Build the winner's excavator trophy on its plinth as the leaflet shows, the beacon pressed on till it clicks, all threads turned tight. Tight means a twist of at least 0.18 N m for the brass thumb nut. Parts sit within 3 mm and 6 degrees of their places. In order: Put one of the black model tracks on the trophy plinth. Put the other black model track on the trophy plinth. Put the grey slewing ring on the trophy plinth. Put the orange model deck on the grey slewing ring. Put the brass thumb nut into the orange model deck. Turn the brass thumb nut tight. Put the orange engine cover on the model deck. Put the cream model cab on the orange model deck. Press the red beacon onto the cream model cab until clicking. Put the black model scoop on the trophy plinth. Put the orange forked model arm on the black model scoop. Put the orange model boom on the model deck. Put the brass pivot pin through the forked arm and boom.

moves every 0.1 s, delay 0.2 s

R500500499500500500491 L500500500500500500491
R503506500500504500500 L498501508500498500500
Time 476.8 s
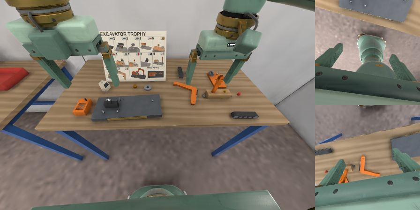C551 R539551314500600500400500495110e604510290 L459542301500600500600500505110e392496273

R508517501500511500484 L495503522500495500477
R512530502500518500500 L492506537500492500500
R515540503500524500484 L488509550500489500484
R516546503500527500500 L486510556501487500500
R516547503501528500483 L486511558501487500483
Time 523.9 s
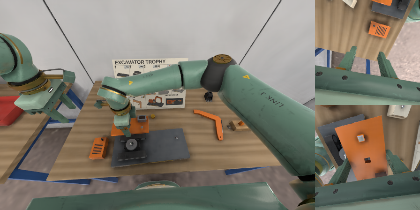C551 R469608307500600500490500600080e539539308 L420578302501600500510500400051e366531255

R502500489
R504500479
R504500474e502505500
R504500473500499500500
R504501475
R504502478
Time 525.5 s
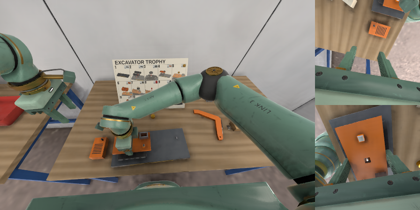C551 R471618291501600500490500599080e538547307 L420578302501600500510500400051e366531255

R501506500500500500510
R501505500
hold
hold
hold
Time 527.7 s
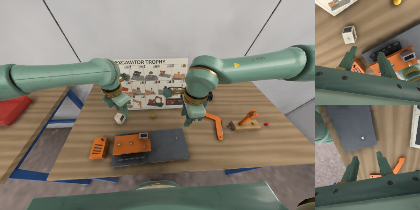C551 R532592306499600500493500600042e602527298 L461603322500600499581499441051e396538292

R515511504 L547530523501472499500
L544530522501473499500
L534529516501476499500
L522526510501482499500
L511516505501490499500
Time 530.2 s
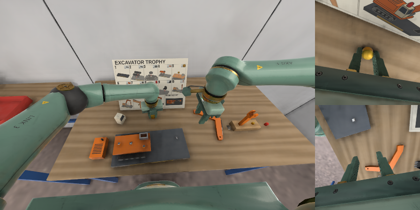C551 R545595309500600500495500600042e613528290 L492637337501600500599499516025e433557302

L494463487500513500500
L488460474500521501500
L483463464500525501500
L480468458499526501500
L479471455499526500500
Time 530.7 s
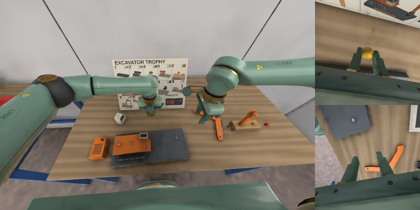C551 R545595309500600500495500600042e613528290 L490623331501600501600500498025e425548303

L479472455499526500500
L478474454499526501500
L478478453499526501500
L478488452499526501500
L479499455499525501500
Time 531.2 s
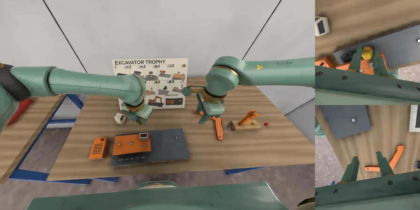C551 R545595309500600500495500600042e613528290 L479607308501600501587500452025e407538298

L485514470499521501500e488517492
L493523485499516501500
L498517495499509501500
hold
hold
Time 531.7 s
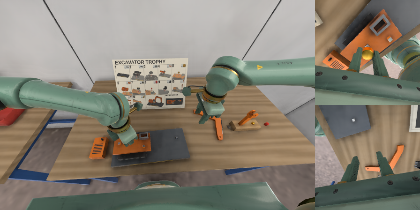C551 R545595309500600500495500600042e613528290 L470609290500600500561500421025e398542293

hold
L500507500
L499513500
L499512499
L500508499
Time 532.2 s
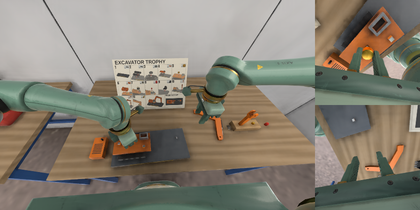C551 R545595309500600500495500600042e613528290 L470611290500600500558500419025e398544293

hold
hold
L500501499500521499500
L500501499500542499500
L500501499500550500500
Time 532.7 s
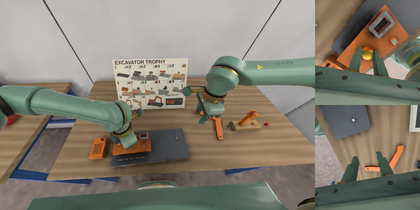C551 R545595309500600500495500600042e613528290 L470615290500600500558500419025e398546293

L500501499500550500500
L500501499500551500500e499511497
L500501499500551500500
L500501499500551500500
L500501499500551500500
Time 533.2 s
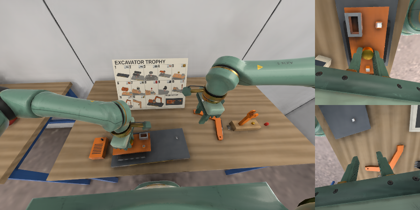C551 R545595309500600500495500600042e613528290 L470615290500600500475500403025e398550291

L500501499500551499500
L500501499500550499500
L500501499500551500500
L500501499500551500500
L500501499500550499500e499512495
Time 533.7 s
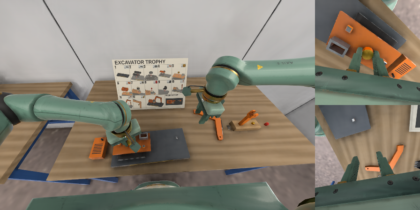C551 R545595309500600500495500600042e613528290 L470615290500600499407500463025e397553290

L500501499500550499500
L499501499500551499500
L499501499500552499500
L499501499500550499500
L499501499500551500500
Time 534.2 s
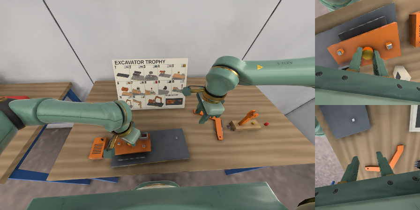C551 R545595309500600500495500600042e613528290 L470615290500600499416500555025e397558289

L499501499500551500500e500512495
L499501499500551500500
L499501499500551500500
L499501499500548500500
L499501499500529500500
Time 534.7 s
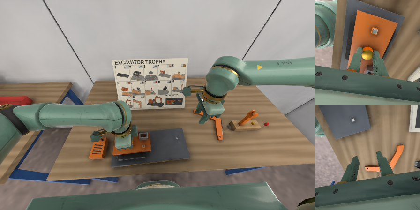C551 R545595309500600500495500600042e613528290 L470615290500600500495500600025e397563287

L499501499500511500500
hold
hold
L499501500500500500510
L499501500500500500509
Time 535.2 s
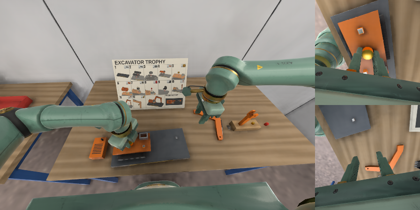C551 R545595309500600500495500600042e613528290 L470615290500600500540500592025e397564286

hold
L500500499
L500500499500497500500
L500499499500478500500
L500499500500458500500
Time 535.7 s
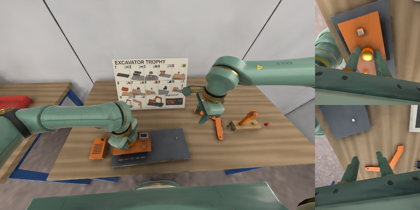C551 R545595309500600500495500600042e613528290 L470616290500600499540500592034e397565286

L500500500500449500500
L500500500500447500500e499494502
L500499499500447500500
L500499499500447500500
L500499500500446500500
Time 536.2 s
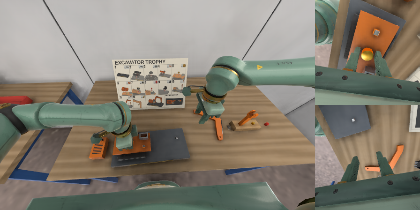C551 R545595309500600500495500600042e613528290 L470616290500600500469501595034e397561287

L500499500500447500500
L500500499499448500500e501494503
L500500499499447500500
L500500500500446501500
L500499500500447501500
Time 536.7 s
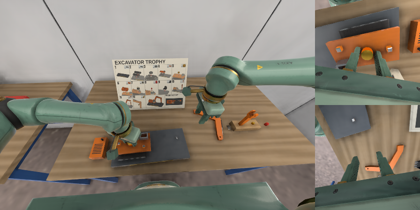C551 R545595309500600500495500600042e613528290 L470616289501600499403501525034e397557289

L501499499500448500500e501495501
L500499499500447500500
L500500500500446500500
L500500500500447500500
L500500499499447500500
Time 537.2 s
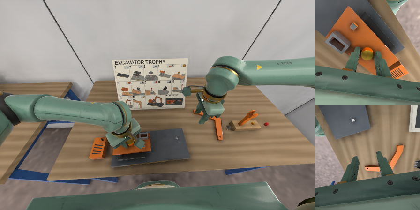C551 R545596309500600500495500600042e613528290 L470616290500600500427500431034e397553290

L500499499499446500500
L500499500500446500500e501495502
L500499500500447500500
L500500499499448500500
L500500499499447500500
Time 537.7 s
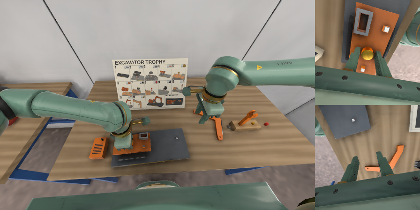C551 R545595309500600500495500600042e613528290 L470616290500600500520500402034e398549292

L500499500500446500500
L500499500500447501500
L500499500500447500500e503494502
L500500500500451500500
L500500499499468500500
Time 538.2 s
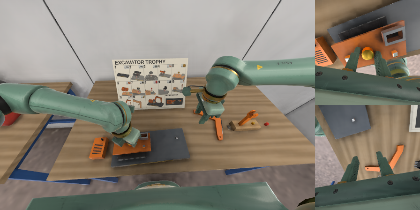C551 R545595309500600500495500600042e613528290 L470616290500600500593500464034e399544293

hold
hold
L500500500501500500466
hold
hold
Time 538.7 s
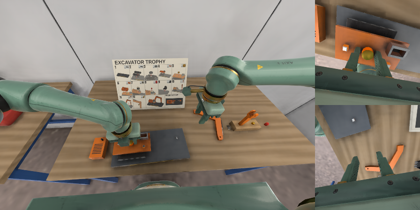C551 R545595309500600500495500600042e613528290 L470616289500600499599500511034e399542294

hold
L500499499500504500500
L500500499500523500500
L500500499500543500500e497507498
L500500499500553500500
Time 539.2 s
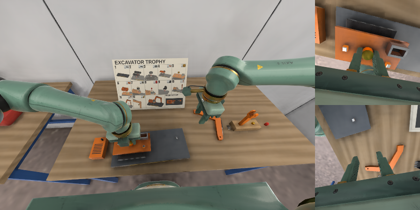C551 R545595309500600500495500600042e613528290 L470616289500600500600500505025e399542294

L500500499500554500500
L500500499500555499500
L500500499500554499500e496510496
L500500499500554500500
L500500499500554500500
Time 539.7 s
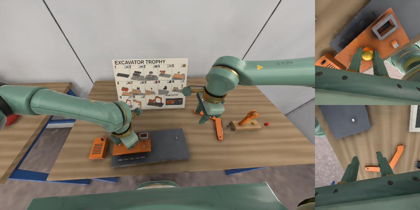C551 R545595309500600500495500600042e613528290 L470616290500600500559500419025e398546293

L500500499500555500500
L500500499500554500500
L500500499500554500500e498510497
L500500499500555500500
L500500499500554499500
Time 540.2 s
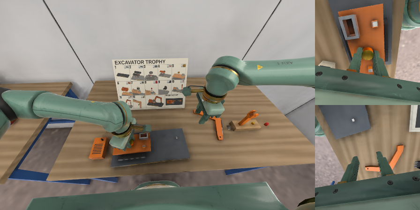C551 R545595309500600500495500600042e613528290 L470616290500600499462500408025e398550291

L500500499500554499500
L500500499500553500500
L500500499500555500500
L500500499500555499500
L500500499500554499500e498511495
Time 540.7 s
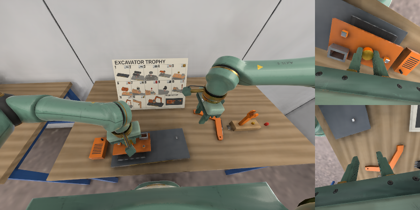C551 R545595309500600500495500600042e613528290 L470616290500600499401500484025e397554290

L499500499500554499500
L499500499500554499500
L499500499500554499500
L499500499500555499500
L499500499500554499500e499511495
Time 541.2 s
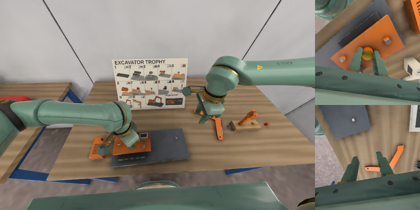C551 R545595309500600500495500600042e613528290 L470616290500600499435500576025e397559288

L499500499500554500500
L499500499500554500500
L499500499500551500500
L499500499500532500500
hold
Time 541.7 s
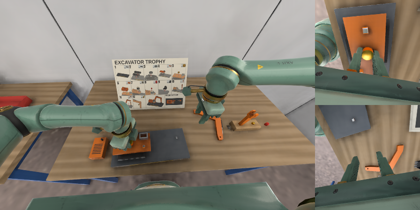C551 R545595309500600500495500600042e613528290 L470616289500600500531500595025e397563286

hold
hold
L499500499500500500510
L499500499500500500509
hold
hold
